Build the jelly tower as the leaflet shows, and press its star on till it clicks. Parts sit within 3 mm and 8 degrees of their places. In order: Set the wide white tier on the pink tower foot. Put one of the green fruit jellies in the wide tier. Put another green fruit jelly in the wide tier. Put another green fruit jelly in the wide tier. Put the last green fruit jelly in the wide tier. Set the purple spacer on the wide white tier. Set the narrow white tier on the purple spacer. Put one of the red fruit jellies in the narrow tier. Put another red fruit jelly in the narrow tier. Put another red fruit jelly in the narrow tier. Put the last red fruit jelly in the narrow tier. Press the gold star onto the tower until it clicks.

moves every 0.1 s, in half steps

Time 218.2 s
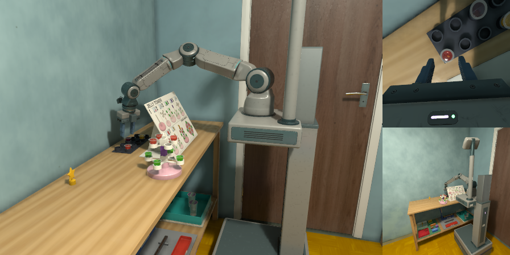C516 R421614600484598513564500577049e500515627

R503566501
R501560502
R501554502
R500546500
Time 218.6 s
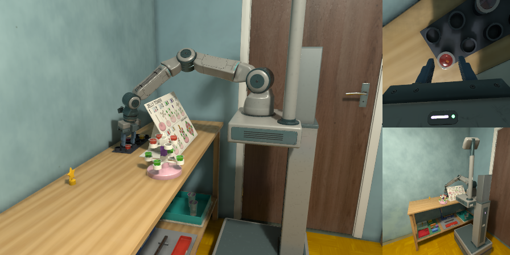C516 R420626600484598513564500577049e497522626

R500530500
hold
hold
hold
R500500500500500500497
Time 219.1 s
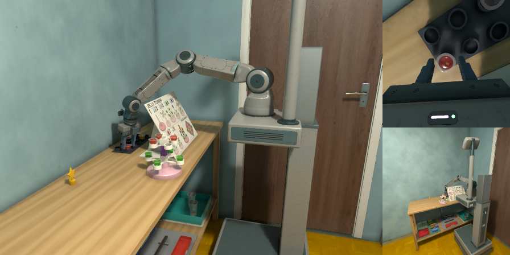C516 R420628600484598513564500577049e496525625

R500500500500500500496
hold
R500500500500500500497
hold
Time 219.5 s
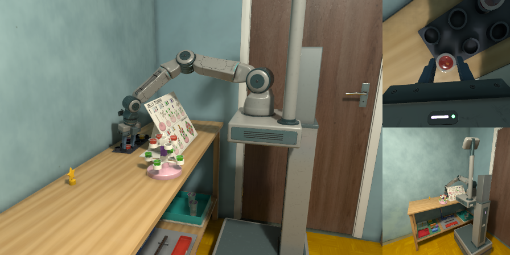C516 R420628600484598513564500577042e496525625

R501500502500500500497
hold
R500500500500500500497
hold
